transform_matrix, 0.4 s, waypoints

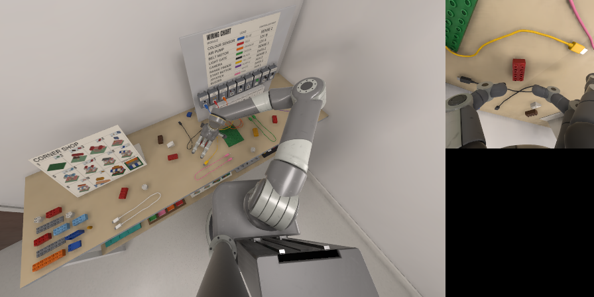R 530 230 77, 12 32 -94, -90 43 4, 46, tips 0 -36 158, 30 125 156, 0 33 160, -30 122 159. Base. Head -4 62. Camera 4 152 924, 47 -3 -88, -7 -100 0
matrix: -0.413 -0.903 0.117 0.530 -0.843 0.428 0.325 0.230 -0.344 0.035 -0.938 0.077; gripper: 0.046; thumb: 0.000 -0.036 0.158; index: 0.030 0.125 0.156; middle: 0.000 0.033 0.160; ring: -0.030 0.122 0.159
base: 0.000 0.000 0.000
head: -0.070 1.081

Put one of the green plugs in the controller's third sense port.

matrix: -0.419 -0.901 0.112 0.530 -0.842 0.432 0.324 0.230 -0.340 0.041 -0.939 0.091; index: 0.030 0.125 0.157; ring: -0.030 0.126 0.155
base: 0.000 0.000 -0.001
head: -0.068 1.081
